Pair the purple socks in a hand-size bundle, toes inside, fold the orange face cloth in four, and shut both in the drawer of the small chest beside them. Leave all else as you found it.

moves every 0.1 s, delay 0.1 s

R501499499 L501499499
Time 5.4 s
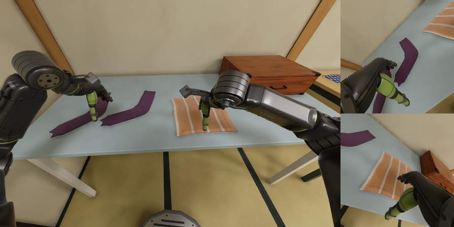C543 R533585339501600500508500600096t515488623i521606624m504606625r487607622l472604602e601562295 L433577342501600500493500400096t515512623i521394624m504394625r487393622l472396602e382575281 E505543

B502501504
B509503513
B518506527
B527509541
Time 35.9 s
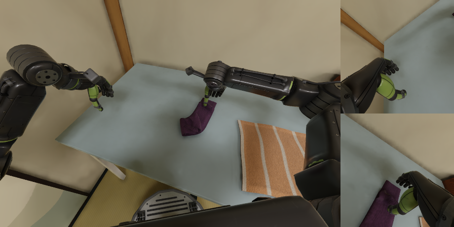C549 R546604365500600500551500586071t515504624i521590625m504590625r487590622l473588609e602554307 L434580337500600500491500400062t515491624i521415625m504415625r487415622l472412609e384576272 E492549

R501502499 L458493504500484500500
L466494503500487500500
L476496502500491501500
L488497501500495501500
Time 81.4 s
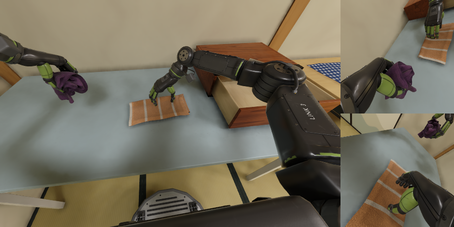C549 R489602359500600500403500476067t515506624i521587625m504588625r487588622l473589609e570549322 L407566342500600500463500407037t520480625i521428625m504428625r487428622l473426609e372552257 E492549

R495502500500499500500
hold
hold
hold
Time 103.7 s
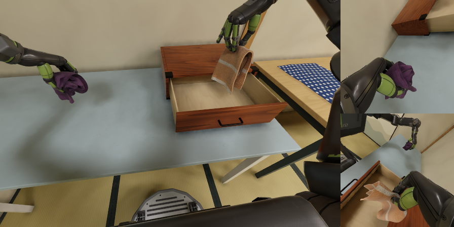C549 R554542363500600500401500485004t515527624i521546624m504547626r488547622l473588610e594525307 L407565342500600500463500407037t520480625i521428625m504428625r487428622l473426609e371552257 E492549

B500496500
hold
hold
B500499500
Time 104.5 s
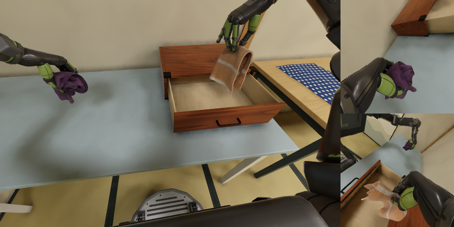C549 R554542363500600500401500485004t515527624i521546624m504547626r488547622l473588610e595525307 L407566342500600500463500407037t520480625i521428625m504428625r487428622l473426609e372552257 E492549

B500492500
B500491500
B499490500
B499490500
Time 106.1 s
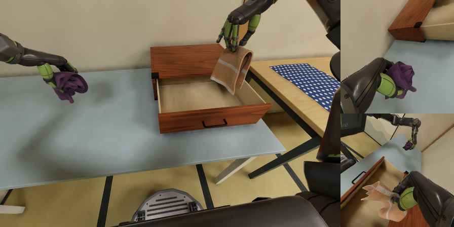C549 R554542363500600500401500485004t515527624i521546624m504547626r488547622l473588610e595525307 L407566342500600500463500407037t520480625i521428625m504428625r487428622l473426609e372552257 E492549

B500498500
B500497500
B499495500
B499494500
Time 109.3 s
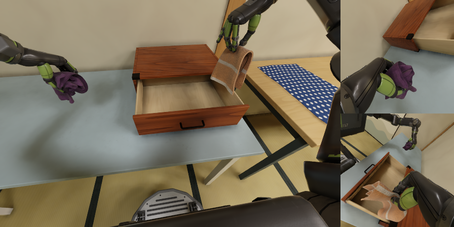C549 R554542363500600500401500485004t515527624i521546624m504547626r488547622l473588610e595525307 L407565342500600500463500407037t520480625i521428625m504428625r487428622l473426609e372552258 E492549

B500492500
B500494500
B499495500
B499497500
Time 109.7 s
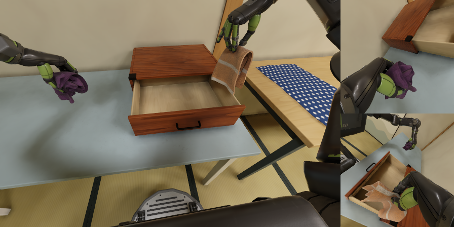C549 R554542363500600500401500485004t515527624i521546624m504547626r488547622l473588610e594525307 L407565342500600500463500407037t520480625i521428625m504428625r487428622l473426609e372552257 E492549

hold
hold
hold
hold
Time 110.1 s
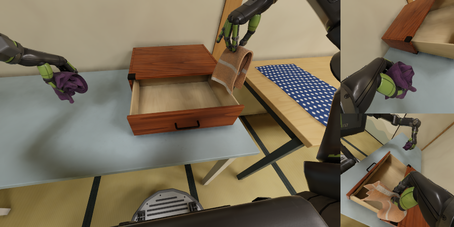C549 R554542363500600500401500485004t515527624i521546624m504547626r488547622l473588610e595525307 L407565342500600500463500407037t520480625i521428625m504428625r487428622l473426609e372552258 E492549

hold
hold
hold
hold
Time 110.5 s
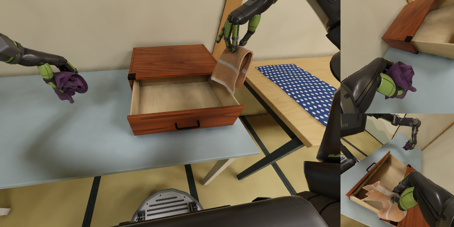C549 R554542363500600500401500485004t515527624i521546624m504547626r488547622l473588610e595525307 L407566342500600500463500407037t520480625i521428625m504428625r487428622l473426609e372552257 E492549

hold
hold
hold
hold
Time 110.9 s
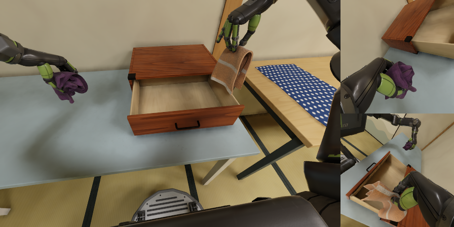C549 R554542363500600500401500485004t515527624i521546624m504547626r488547622l473588610e595525307 L407566342500600500463500407037t520480625i521428625m504428625r487428622l473426609e372552257 E492549

hold
hold
hold
hold
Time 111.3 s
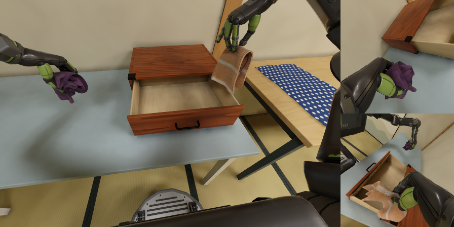C549 R554542363500600500401500485004t515527624i521546624m504547626r488547622l473588610e595525307 L407566342500600500463500407037t520480625i521428625m504428625r487428622l473426609e372552257 E492549

hold
hold
hold
hold
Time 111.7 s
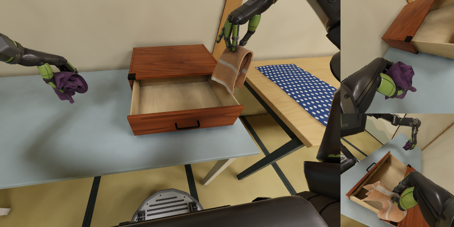C549 R554542363500600500401500485004t515527624i521546624m504547626r488547622l473588610e595525307 L407566342500600500463500407037t520480625i521428625m504428625r487428622l473426609e372552257 E492549

hold
hold
hold
R500508499 L506499500
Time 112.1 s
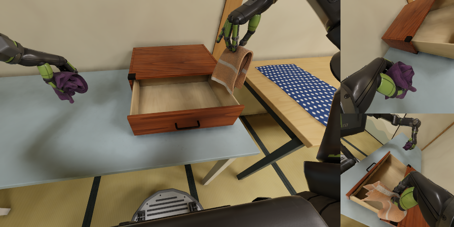C549 R554542363500600500401500485004t515527624i521546624m504547626r488547622l473588610e595525307 L407566342500600500463500407037t520480625i521428625m504428625r487428622l473426609e372552257 E492549

R501518498 L513499500
R502530498 L520499501
R502538498 L524498502
R502544497500501500500e517520493 L526498502
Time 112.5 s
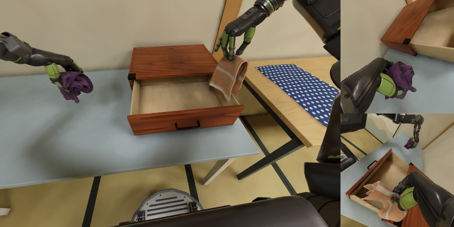C549 R554549363500600500401500485004t515527624i521546624m504547626r488547622l473588610e598529306 L412566342500600500463500407037t520480625i521428625m504428625r487428622l473426609e373552260 E492549

R500544497e515518493 L525498502
R495542496e511517495 L524498501
R487539496 L524499502
R477531495 L524500502
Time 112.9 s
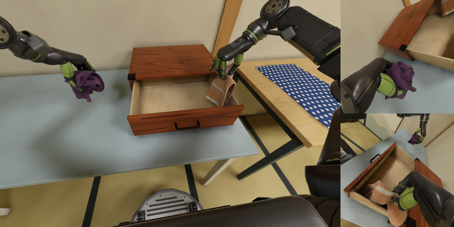C549 R552571362500600500401500485004t515527624i521546624m504547626r488547622l473588610e604537303 L424565344500600500463500407037t520480625i521428625m504428625r487428622l473426609e375552265 E492549

R468522494 L524499502
R463516494 L524498501
R461514494e490502508 L524498501
R462515494500501501500e489502509 L520499501
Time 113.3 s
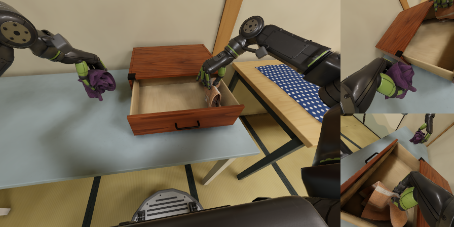C549 R539581360501600500401500485004t515528624i521546624m504547626r488547622l473588610e603542305 L434565345500600500463500407037t520480625i521428625m504428625r487428622l473426609e379551271 E492549

R464518494e488504510 L516499501
R467521494 L509499500
R468521494
R470521495
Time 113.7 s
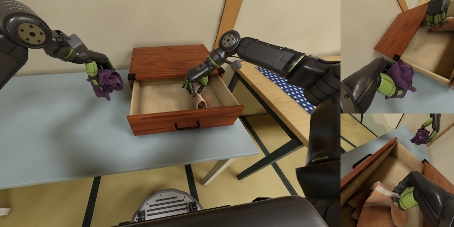C549 R524590358500600500401500486004t515528624i521546624m504547626r488547622l473588610e598543309 L440565346500600500463500407037t520480625i521428625m504428625r487428622l473426609e382551275 E492549

R472520495
R475518496
R478517496
R482514497e489503506
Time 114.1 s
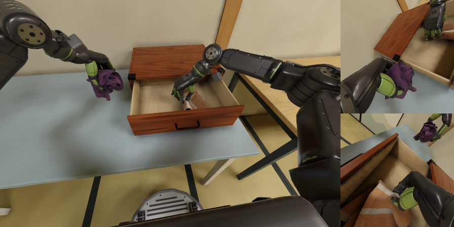C549 R512598356500600500401500486004t515528624i521546624m504547626r488547622l473588610e592547313 L440565346500600500463500407037t520480625i521428625m504428625r487428622l473426609e382551275 E492549

R487511497
R493505498
R498502499
hold
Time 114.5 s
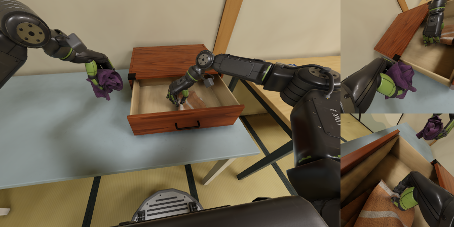C549 R507602355500600500401500486004t515528624i521546624m504548626r488547622l473588610e589548315 L440565346500600500463500407037t520480625i521428625m504428625r487428622l473426609e382551275 E492549

hold
R500499499
hold
hold
L501498498
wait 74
R498499499t505538483i497481490m501490494r500502501
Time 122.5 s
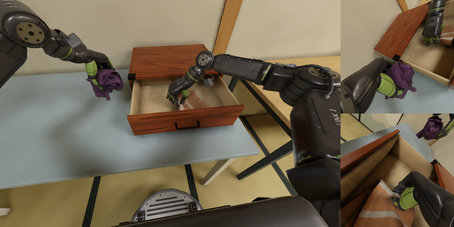C549 R507602355500600500401500486004t515528624i521547624m504548626r488547622l473588610e588548315 L440565345500600500463500407037t520480625i521428625m504428625r487428622l473426609e382551275 E492549

R495498499t502521493i500500499m500506499r498515503
R493498498t501494500i500525503m500527502r497530502l500501500
R493498498t500480501i501538502m501535501r499536500l500498500
R493497498t500475501i499531499m501527499r499525498
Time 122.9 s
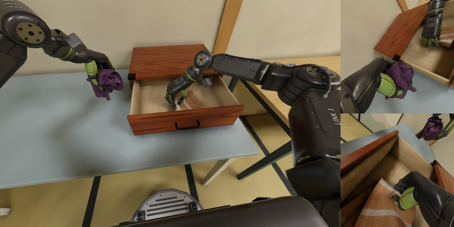C549 R505602355500600500401500486010t515531623i522554626m503556626r486560624l472589609e587548316 L440565345500600500463500407037t520480625i521428625m504428625r487428622l473426609e382551275 E492549

R493496499t500476500i499520497m501515498r501511498l501497500
R493490498t500485498i499506498r502504498l500501499
R494481498t500496500i500501500r502502499l500501499
R497465498t500504501m500501500l499506498e495482501
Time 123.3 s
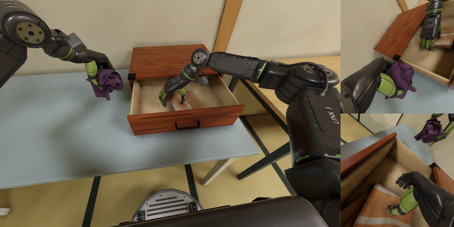C549 R502599355500600500401499486069t515502623i521586625m504585625r487585622l474582611e585547317 L440565345500600500463500407037t520480625i521428625m504428625r487428622l473426609e382551275 E492549

R503453500t500507501e499477498
R517452502e507480494
R532459505e514485491 L502499500
R542466506 L510499502
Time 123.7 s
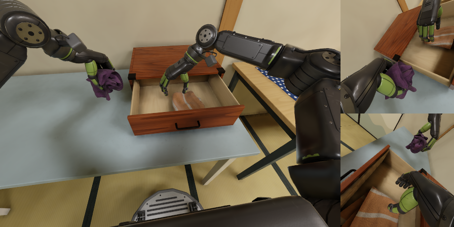C549 R506581355499600500401499486062t515508624i521585626m504585625r488586621l473584611e586539316 L440565345500600500463500407037t520480625i521428625m504428625r487428622l473426609e382551275 E492549

R546470507500502500500 L520499504
R548475508500505499500 L533499507
R550478508500508499500e522494484 L542499510e524493525
R551483507500512500500e524495482 L547499511
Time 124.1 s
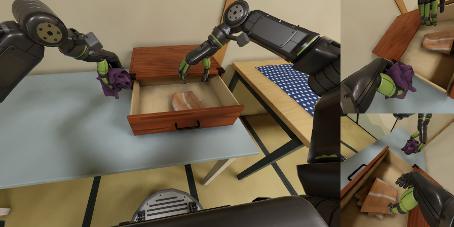C549 R525569359500600500400500491062t515508624i521585626m504585625r488586621l473584611e595536310 L450565348500600500463500407037t520480625i521428625m504428625r487428622l473426609e386550280 E492549

R551486507500515500500e525496479 L548498511
R550489507500517500500 L549500511
R548491507500518500500 L548503511
R545493507500518499500 L542514510
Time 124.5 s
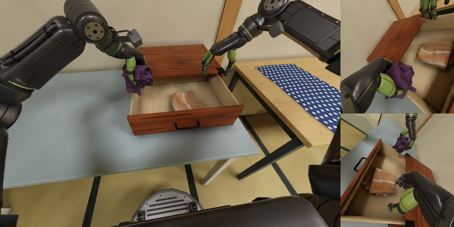C549 R547564363499600500401499514062t515508624i521585626m504585625r488586621l473584611e606535301 L471566354500600500463500407037t520480625i521428625m504428625r487428622l473426609e399547292 E492549

R540493506500516499500 L533526508
R530494504500512499500 L519537504
R520495503500509500500 L507542500
R509497501 L500544497
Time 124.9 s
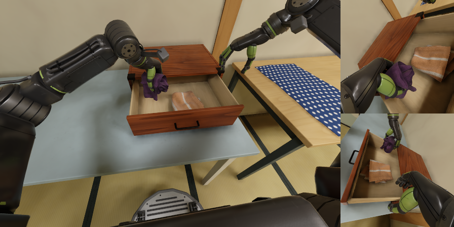C549 R563562366500600500406500535062t515508624i521585626m504585625r488586621l473584611e612536295 L483578357499600500463500407037t520480625i521428625m504428625r487428622l473426609e409551298 E492549

L497542495e493520495
R499499499500500499500 L495534489
L493526483
L492521481
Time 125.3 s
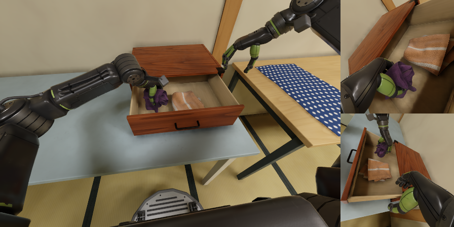C549 R564562366500600500407500537062t515508624i521585626m504585625r488586621l473584611e613536294 L482595354500600500463500407037t520480625i521428625m504428625r487428622l473426609e406560296 E492549

L492519482
L493516486
L496513489
L497507494
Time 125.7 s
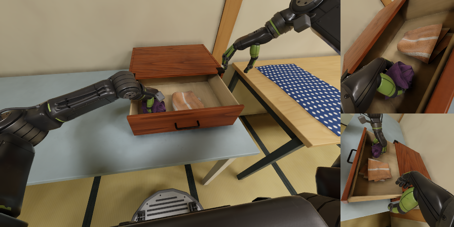C549 R564562366500600500407500537062t515508624i521585626m504585625r488586621l473584611e613536294 L480603347500600500463500407037t520480625i521428625m504428625r487428622l473426609e401566292 E492549

hold
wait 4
L499499499
R498498499
hold
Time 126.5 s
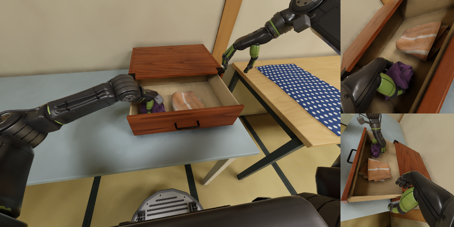C549 R564562366500600500407500537062t515508624i521585626m504585625r488586621l473584611e613536294 L479604347500600500463500407037t520480625i521428625m504428625r487428622l473426609e400567291 E492549

hold
hold
L499499499t494512500i500486500m500485500r500487500l500487500
L499498499t493518499i500480499m500480499r500486500
Lt492519498i500482499r500486500
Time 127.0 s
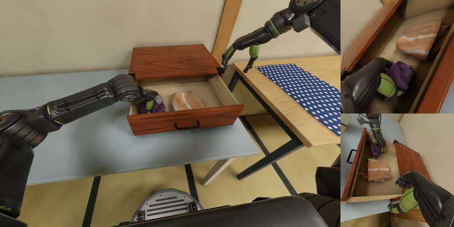C549 R564562366500600500407500537062t515508624i521585626m504585625r488586621l473584611e613536294 L479604347500600500463500407049t518485625i521421625m504421626r487422622l472419610e400567291 E492549

L499495499t498507500i500494500m500495500
L499485499t501499500i500502500m500502500
L499472499t502491501i500507501m500502501r500504500l500501500
L500458499t502481500i500511501m500504500
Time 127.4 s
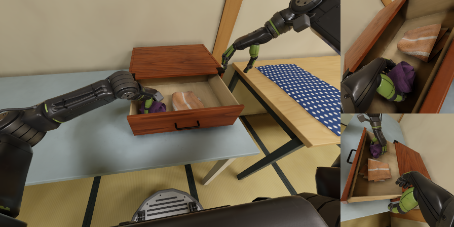C549 R564562366500600500407500537062t515508624i521585626m504585625r488586621l473584611e613536294 L479600347500600500463500407069t514496624i521411625m504412625r487412622l473413609e400566291 E492549

L500449499t502472497i499516499m500507499r500505500l500503500
L500448499t500505500i500497500m500501500r500497500l500498500e505471506
L499452499m500498500l500495500e504471505
L499461499
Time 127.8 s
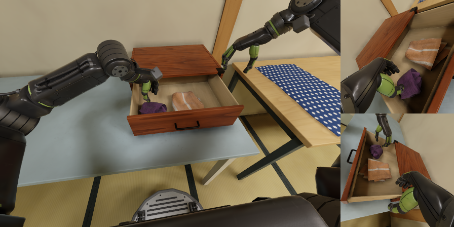C549 R564562366500600500407500537062t515508624i521585626m504585625r488586621l473584611e613536294 L479580347500600500463500407049t515481624i521420625m504415625r487415622l472413609e401556294 E492549

L499473499
L499485499
hold
hold
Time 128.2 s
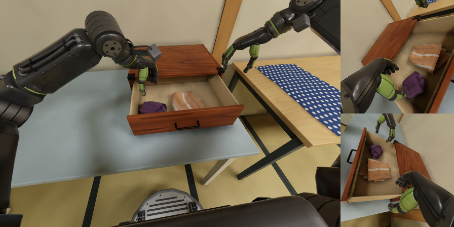C549 R564561366500600500407500537062t515508624i521585626m504585625r488586621l473584611e613536294 L479570346500600500463500407066t515494625i521413626m504413625r487413622l472410609e403548295 E492549

hold
L499499499
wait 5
Rt508492500i500507500m500507500r500507500l499509497
Rt516483500i499504501m500518500r500512500l501509497
Rt516482499i499504501m500518500r500511500l501509497
Rt516483496i500503501m500514500r500509500l500509497
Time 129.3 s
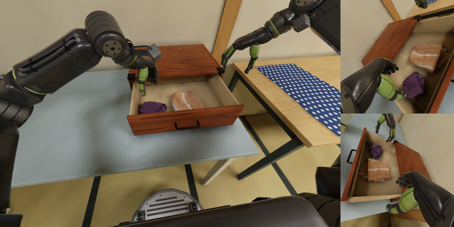C549 R564562366500600500407500537076t522501625i521590626m504592626r488592622l474588609e613536294 L479570346500600500463500407066t515494625i521413626m504413625r487413622l472410609e403548295 E492549

Rt517489494i500505500r500507500l499509496
Rt518493494i500506500r500506500l498509496
Rt518497494i500506499r500506500l498509496
Rt518500493i500506499l498507496
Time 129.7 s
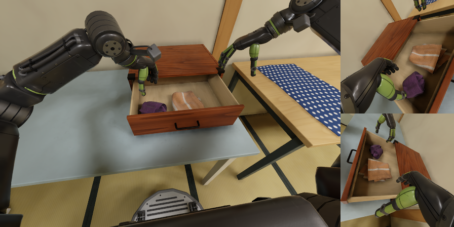C549 R564562366500600500407500537096t545483619i521595627m504606626r488603622l474597606e613536294 L479570346500600500463500407066t515494625i521413626m504413625r487413622l472410609e403548295 E492549

Rt518501493i500507499
Rt516502493
Rt512502495i500504499
Rt514503492
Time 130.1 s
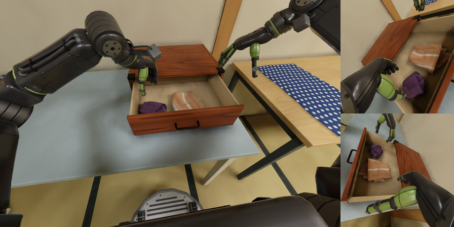C549 R564562366500600500407500537096t564483612i521603625m504606626r487607622l472601604e613536294 L479570346500600500463500407066t515494625i521413626m504413625r487413622l472410609e403548295 E492549

Rt514503491
R497500498501503500500t514503491
R495501497501506501500t510503493e505498493
R492502495501510501500t510503492
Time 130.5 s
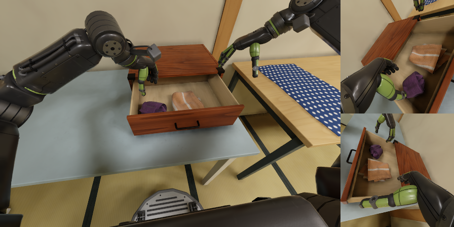C549 R564562366500600500408500539096t584487601i521605624m504606626r487607622l472601604e613536294 L479570346500600500463500407066t515494625i521413626m504413625r487413622l472410609e403548295 E492549

R490503494501513501500t512504490
R488505494501516501500t511504490
R487505494502517501500t511505489
R487505493502517501500t511506487
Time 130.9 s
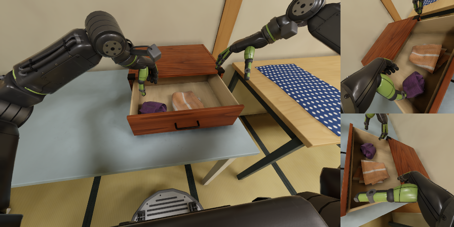C549 R560564364498600502417498555096t598491589i521605624m504606626r487607622l472601604e616536290 L479570346500600500463500407066t515494625i521413626m504413625r487413622l472410609e403549295 E492549

R487505493502517501500t511506486
R487505493502517502500t510506485
R487505493502517502500t508506486
R487505493501518502500t508507485
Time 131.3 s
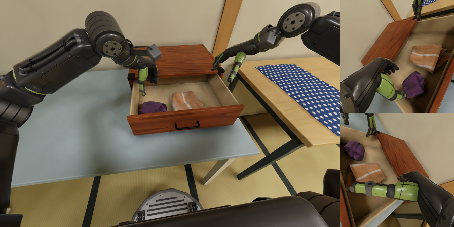C549 R555566362497600505433494574092t611499572i521605624m504606626r487607622l472601604e619537286 L479570347500600500463500407066t515494625i521413626m504413625r487413622l472410609e403549295 E492549

R486505494501518501500t507507485
R487504494502516501500t506507485
R488503495502514501500t505508484e498495502
R491503495501511501500t504508486e497493502
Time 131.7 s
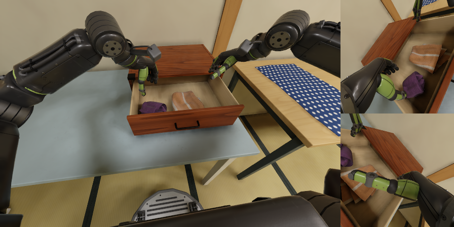C549 R550569360497600508452492587085t619506556i521605624m504606626r487607622l471604602e619537286 L479570347500600500463500407066t515494625i521413626m504413625r487413622l472410609e403549295 E492549

R494502496501508501500e497495502
R497500498501505501500e499499501
hold
R499499499
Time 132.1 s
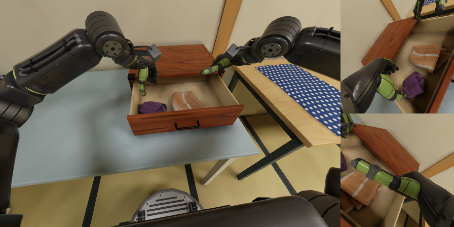C549 R547570359496599510466489593076t623515540i521605624m504606626r487607622l471604602e618535286 L479570347500600500463500407066t515494625i521413626m504413625r487413622l472410609e403549295 E492549

hold
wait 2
R498507499500501500500
R496518500500503500500
R494530502501505500500
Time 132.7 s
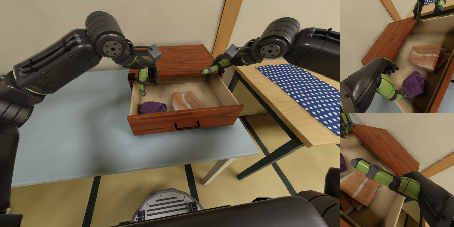C549 R547571359496599511467489594076t623515539i521605624m504606626r487607622l471604602e618535287 L479570347500600500463500407066t515494625i521413626m504413625r487413622l472410609e403549295 E492549

R492538503502506500500
R491542503502506500500l501501500
R492542503502506500500
R494537503501505500500l501501500
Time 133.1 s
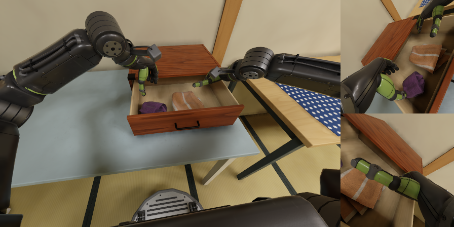C549 R544587360497599512474487596076t623515539i521605624m504606626r487607622l471604602e617539290 L479570347500600500463500407066t515494625i521413626m504413625r487413622l472410609e403549295 E492549

R496530502501503500500e494507509
R498524502
R498520501
R499518501
